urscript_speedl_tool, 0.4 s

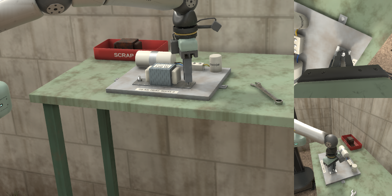R 82 467 1328, 0 100 0, 8 0 -100, 12. Camera 1388, -3 37 93, 100 8 0

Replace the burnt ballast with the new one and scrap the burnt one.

speedl(in_tool([0.001, 0.001, 0.012, 0.00, 0.00, 0.00]), a=5)
rq_move(255)
